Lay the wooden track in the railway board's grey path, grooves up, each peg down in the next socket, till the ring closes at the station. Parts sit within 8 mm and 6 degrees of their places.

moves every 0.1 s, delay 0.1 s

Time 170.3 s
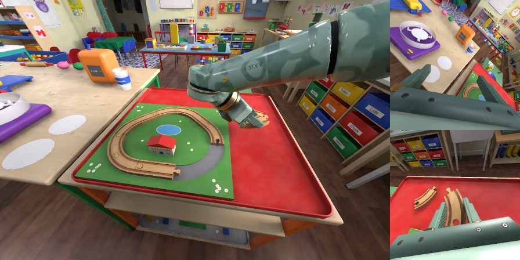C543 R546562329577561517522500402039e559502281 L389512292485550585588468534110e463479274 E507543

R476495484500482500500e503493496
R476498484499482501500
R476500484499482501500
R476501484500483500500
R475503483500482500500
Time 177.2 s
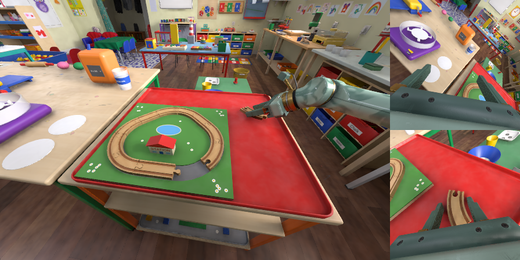C543 R557576363445564554570500572056e612534266 L389512292485550585588468534110e463479274 E507543

R500499500500500500460
R500499500500500500460
R499499499500500500460
R500499499500500500490
R499495499500500500490
R497487497500499500490
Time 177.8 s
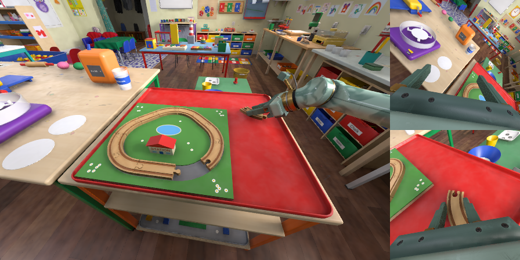C543 R557577363445564554570500572039e612534266 L389512292485550585588468534110e463479274 E507543

R491479490500496500500
R482474480500492500500
R473474472500488500500e504485494
R467479465500485500500
R464484461499483500500
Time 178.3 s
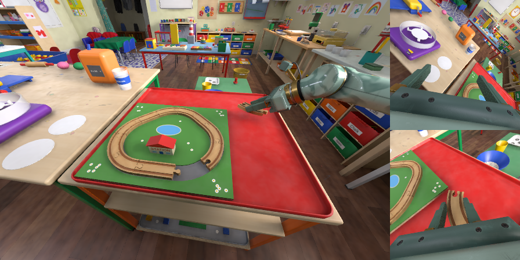C543 R550566356440564547561499579039e614528264 L389512292485550585588468534110e463479274 E507543

R463487459500482500500
R461491458500482500500
R462495458500482501500
R462497458499482501500
R462499457499482500500e493496506
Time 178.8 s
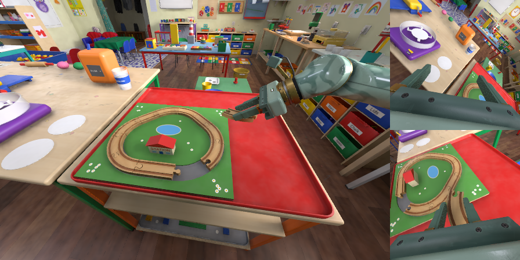C543 R530560334428564526534499594039e614526263 L389512292485550585588468534110e463479274 E507543

R462500457500482500500
R463502458500483501500
R463505458500483501500
R464507459500482500500
R466509461500483500500
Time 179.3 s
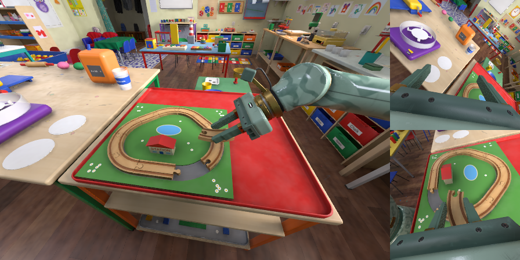C543 R509562312423564502502499600039e609526268 L389512292485550585589468534110e463479274 E507543

R469512464499485500500
R476512471500489500500
R484510481500493500500
R491507489500496501500
R497503495500498501500
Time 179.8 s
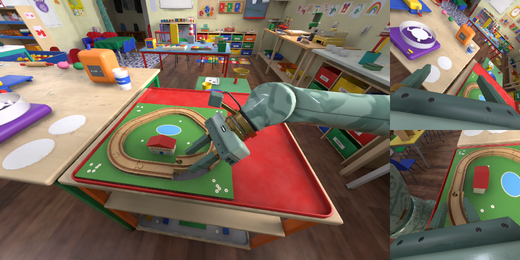C543 R495568295426565483478500597039e601529275 L389512292485550585588468534110e463479274 E507543

R500500498500499500500
hold
hold
hold
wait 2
R500501500
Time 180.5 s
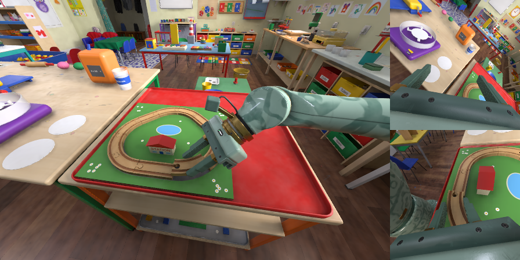C543 R494569294426564481475500597039e601530276 L389512292485550585588468534110e463479274 E507543

R500504499e500497500
R500506499e500498500
R500506499e501502500
R500507499
R500507499
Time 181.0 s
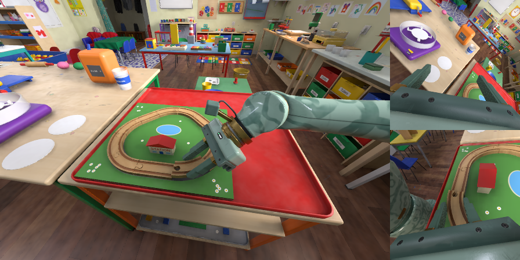C543 R494572294426564481476500597039e601530276 L389512292485550585588468534110e463479274 E507543

R500507499
R500506499
hold
R500501500
hold
hold
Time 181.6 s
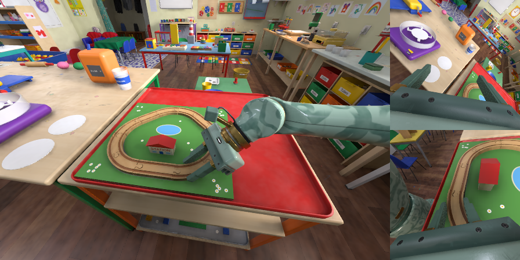C543 R494575294426564481476500597039e601532276 L389512292485550585588468534110e463479274 E507543

R500500500500501500514
hold
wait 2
R500498499
R500490499
R500480499
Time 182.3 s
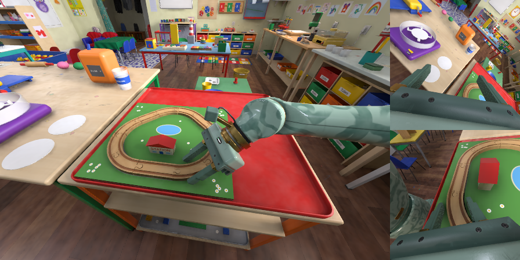C543 R494575294426564482476500597053e601532276 L389512292485550585588468534110e463479274 E507543

R502467498
R504456497500499500520
R508450494
R512449491500500500532
R519451487e514476482
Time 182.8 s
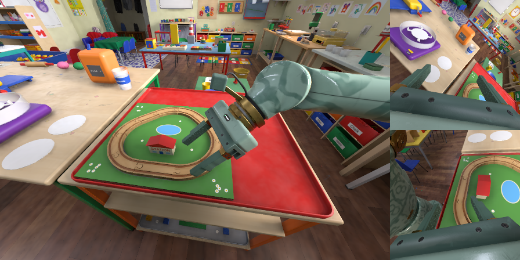C543 R496556293426564482476500597073e603523273 L389512292485550585588468534110e463479274 E507543

R525457483500500500517
R530468479
R532479478
R527489482
R519496487
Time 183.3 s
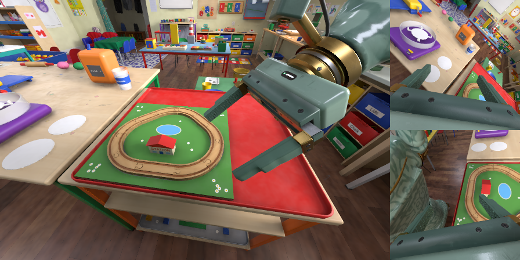C543 R509536283426564483477499597110e613516261 L389512292485550585589468534110e463479274 E507543

R509500492
hold
hold
hold
hold
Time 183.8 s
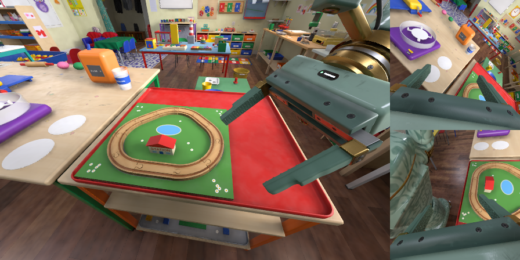C543 R514535280426564482476500597110e617517256 L389512292485550585588468534110e463479274 E507543

hold
hold
hold
hold
hold
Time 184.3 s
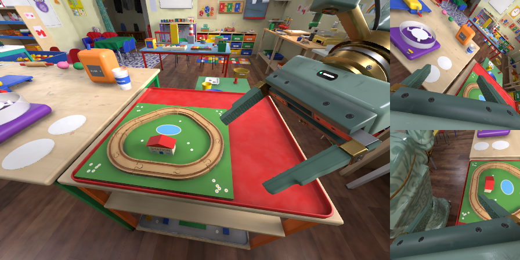C543 R514535280426564482476500597110e617517256 L389512292485550585588468534110e463479274 E507543

done
